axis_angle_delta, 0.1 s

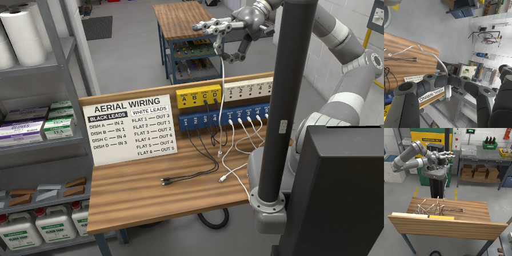R 311 269 583, -41 67 -62, -32 53 79, 0, tips 0 -13 158, 30 116 164, 0 9 160, -30 116 164. Base. Camera -558 301 944, 80 7 -59, 5 -100 -4

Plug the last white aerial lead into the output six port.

position: 0.0 0.0 0.0; thumb: 0.0 0.3 -0.2; index: 0.0 0.0 0.0; middle: 0.0 -0.5 -0.3
base: 0.0 0.0 0.0
